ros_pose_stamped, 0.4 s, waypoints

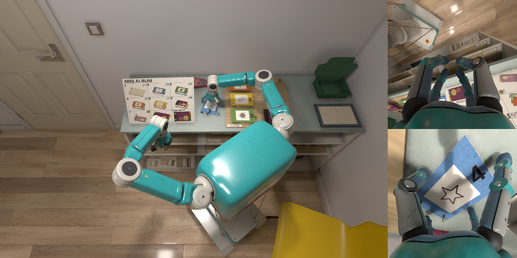R 527 -217 15, 0 -1 -100, 82 57 -1, 108, tips 0 -61 123, 89 0 115, 0 60 124, -87 0 116. L 376 233 162, -1 0 -100, 25 97 0, 22, tips 0 18 123, 18 0 123, 0 -18 123, -18 0 123. Base. Camera -200 444 1327, 42 -29 -86, -59 -81 -1
right_pose: {position: {x: 0.5274, y: -0.2169, z: 0.0145}, orientation: {x: 0.464, y: 0.886, z: -0.006, w: 0.001}}
right_gripper: {position: 0.1077}
right_thumb: {thumb_x: 0.0000, thumb_y: -0.0608, thumb_z: 0.1233}
right_index: {index_x: 0.0887, index_y: 0.0000, index_z: 0.1146}
right_middle: {middle_x: 0.0000, middle_y: 0.0603, middle_z: 0.1236}
right_ring: {ring_x: -0.0870, ring_y: 0.0000, ring_z: 0.1161}
left_pose: {position: {x: 0.3757, y: 0.2329, z: 0.1624}, orientation: {x: -0.127, y: -0.992, z: 0.001, w: 0.007}}
left_gripper: {position: 0.0220}
left_thumb: {thumb_x: 0.0000, thumb_y: 0.0178, thumb_z: 0.1230}
left_index: {index_x: 0.0175, index_y: 0.0000, index_z: 0.1233}
left_middle: {middle_x: 0.0000, middle_y: -0.0176, middle_z: 0.1231}
left_ring: {ring_x: -0.0179, ring_y: 0.0000, ring_z: 0.1229}
base: {forward: 0.0000, left: 0.0000, turn_left: 0.000}

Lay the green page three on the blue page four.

right_pose: {position: {x: 0.5272, y: -0.2172, z: 0.0148}, orientation: {x: 0.465, y: 0.886, z: -0.006, w: 0.002}}
right_gripper: {position: 0.1177}
right_thumb: {thumb_x: 0.0000, thumb_y: -0.0654, thumb_z: 0.1233}
right_index: {index_x: 0.0949, index_y: 0.0000, index_z: 0.1094}
right_middle: {middle_x: 0.0000, middle_y: 0.0653, middle_z: 0.1236}
right_ring: {ring_x: -0.0931, ring_y: 0.0000, ring_z: 0.1110}
left_thumb: {thumb_x: 0.0000, thumb_y: 0.0179, thumb_z: 0.1230}
left_index: {index_x: 0.0176, index_y: 0.0000, index_z: 0.1233}
left_middle: {middle_x: 0.0000, middle_y: -0.0173, middle_z: 0.1231}
left_ring: {ring_x: -0.0175, ring_y: 0.0000, ring_z: 0.1230}
base: {forward: -0.0001, left: 0.0000, turn_left: 0.000}
